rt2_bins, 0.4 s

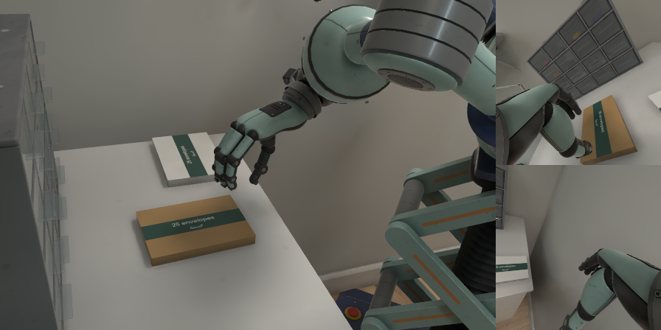R 520 25 1087, 0 0 -100, 100 0 0, 96, tips 15 -12 123, 21 106 124, 4 106 125, -13 107 122. L 440 373 875, 12 30 -94, -46 -82 -33, 51, tips 15 -14 125, 21 -80 125, 4 -80 125, -13 -80 122. Camera 177 951 1285, 34 -78 -52, -90 -43 6

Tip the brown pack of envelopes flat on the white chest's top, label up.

0 128 128 128 128 128 128 0 128 128 128 128 128 128 128 128 128 128 128 128 130 130 137 117 135 129 114 128 128 128 128 128 128 128 128 128 128 128 128
